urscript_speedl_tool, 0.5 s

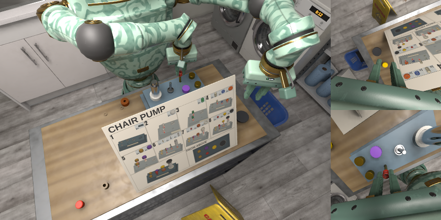R 46 603 520, 0 100 -1, -99 0 -15, 16. L 253 474 311, -1 100 0, -99 -1 17, 24. Base. Camera 729, -3 87 49, 100 3 0

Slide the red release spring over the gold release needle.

speedl(in_tool([0.002, -0.001, 0.018, 0.00, 0.00, 0.00]), a=5) # right
rq_move(225) # right
speedl(in_tool([0.000, 0.000, 0.000, 0.00, 0.00, 0.00]), a=5) # left
rq_move(200) # left
set_base([0.000, 0.000, 0.000])
